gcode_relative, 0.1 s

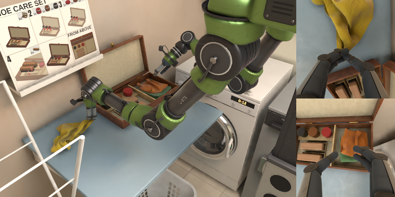R 645 -217 1037, 53 13 -83, 11 -99 -8, 36, tips 0 -27 145, 12 26 146, -12 26 147. L 713 206 961, 13 1 -99, 89 -43 11, 0, tips 0 1 144, 12 0 145, -12 -8 146. Base. Camera -179 808 1815, 53 -61 -59, -75 -66 -1

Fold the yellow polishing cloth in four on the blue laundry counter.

T1 G91 G1 X-8.2 Y2.3 Z5.1 A0.3 B-1.7 C1.6 S36.3
T2 G91 G1 X-5.8 Y1.5 Z8.9 A0.6 B-1.3 C-3.5 S0.0
